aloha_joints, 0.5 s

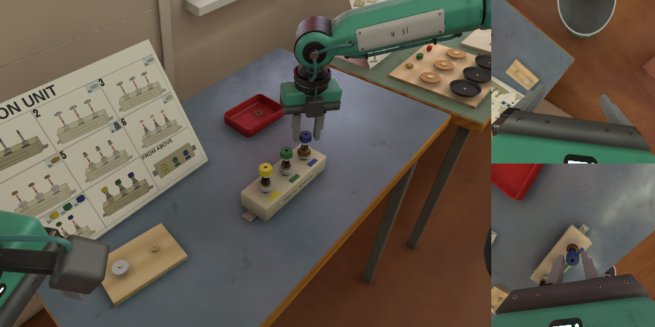R joints 27 114 -41 111 -73 73 74, 371 -611 109, 0 0 -100, -94 -35 0, 33. L joints 115 12 -88 85 -66 99 -104, 537 -40 307, 0 0 -100, 0 100 0, 110. Torso joints 571. Base. Camera 326 34 636, 20 -70 -69, -97 -24 -3
[2.016, 0.204, -1.538, 1.489, -1.143, 1.722, -1.817, 1.00, 0.475, 1.998, -0.707, 1.941, -1.272, 1.267, 1.297, 0.30, 0.571, 0.000, 0.000, 0.000]

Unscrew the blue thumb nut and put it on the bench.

[2.016, 0.204, -1.537, 1.487, -1.143, 1.724, -1.817, 1.00, 0.368, 2.066, -0.675, 1.943, -1.203, 1.171, 2.356, 0.30, 0.571, 0.000, 0.000, 0.000]
